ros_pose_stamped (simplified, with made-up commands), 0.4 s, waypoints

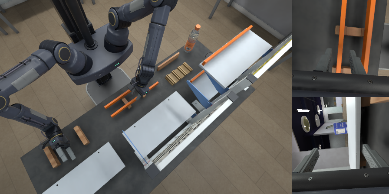R 493 -474 83, 100 -1 -4, -4 0 -100, 94. L 433 16 93, 0 -34 -94, -100 0 0, 36. Base. Camera 713 -170 912, -26 26 -93, 64 77 4
right_pose: {position: {x: 0.4928, y: -0.4738, z: 0.0835}, orientation: {x: -0.509, y: 0.513, z: -0.490, w: 0.488}}
right_gripper: {position: 0.0936}
left_pose: {position: {x: 0.4330, y: 0.0162, z: 0.0933}, orientation: {x: 0.695, y: -0.698, z: 0.124, w: 0.123}}
left_gripper: {position: 0.0364}
base: {forward: 0.0000, left: 0.0000, turn_left: 0.000}

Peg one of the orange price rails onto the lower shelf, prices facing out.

right_pose: {position: {x: 0.4935, y: -0.4738, z: 0.0842}, orientation: {x: -0.509, y: 0.513, z: -0.490, w: 0.488}}
left_pose: {position: {x: 0.4320, y: 0.0180, z: 0.0396}, orientation: {x: 0.695, y: -0.698, z: 0.123, w: 0.123}}
